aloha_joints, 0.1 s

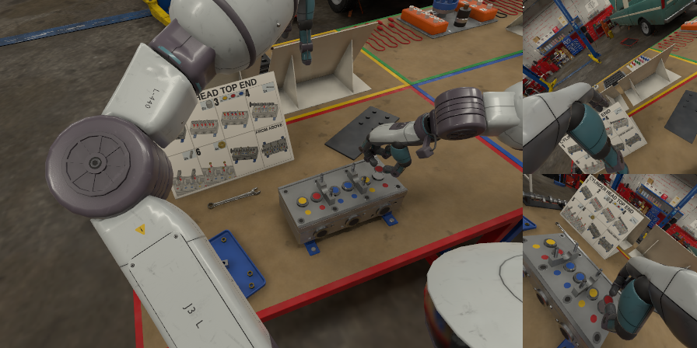R joints 149 65 -101 132 78 -66 51, 614 -183 137, 0 0 -100, 94 35 0, 7, tips 24 37 133, 27 75 135, 9 55 81. L joints 157 22 -87 79 86 -91 57, 804 -17 438, 0 0 -100, -100 0 0, 119, tips 22 14 152, 30 -130 154, 6 -130 154. Torso joints 322. Base. Camera 169 248 752, 66 -16 -73, -32 -94 -9
[2.733, 0.382, -1.511, 1.383, 1.493, -1.586, 0.998, 1.00, 0.022, 0.014, 0.152, 0.030, -0.130, 0.154, 0.006, -0.130, 0.154, 2.602, 1.143, -1.771, 2.308, 1.354, -1.158, 0.885, 0.06, 0.024, 0.037, 0.133, 0.027, 0.075, 0.135, 0.009, 0.055, 0.081, 0.322, 0.000, 0.000, 0.000]

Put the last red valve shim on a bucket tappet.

[2.733, 0.384, -1.511, 1.385, 1.493, -1.586, 0.999, 1.00, 0.022, 0.014, 0.152, 0.030, -0.130, 0.154, 0.006, -0.130, 0.154, 2.609, 1.143, -1.812, 2.321, 1.325, -1.144, 0.904, 0.00, 0.025, 0.041, 0.132, 0.028, 0.072, 0.134, 0.009, 0.055, 0.081, 0.322, 0.000, 0.000, 0.000]
